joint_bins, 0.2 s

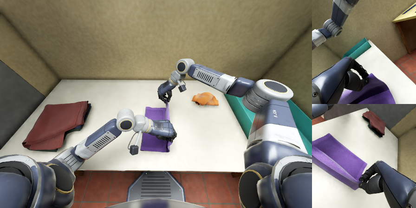R joints 26 85 -91 70 105 -70 -49, 527 -63 122, 0 -20 -98, 0 98 -20, 0, tips 16 37 125, 22 52 126, 6 52 125, -13 47 122, -28 49 109. L joints 48 36 -91 119 67 -63 -30, 291 -64 118, -1 -34 -94, 0 94 -34, 0, tips 15 -37 124, 22 -53 126, 9 -53 127, -13 -47 122, -28 -49 109. Torso joints 565. Base. Head 0 52. Camera 109 0 620, 62 0 -79, 0 -100 0

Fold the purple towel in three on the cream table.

117 131 124 123 125 128 136 0 128 128 128 128 128 128 128 128 128 128 128 128 128 128 128 151 124 117 130 140 128 110 0 128 128 128 128 128 128 128 128 128 128 128 128 128 128 128 128 128 128 128 128 128
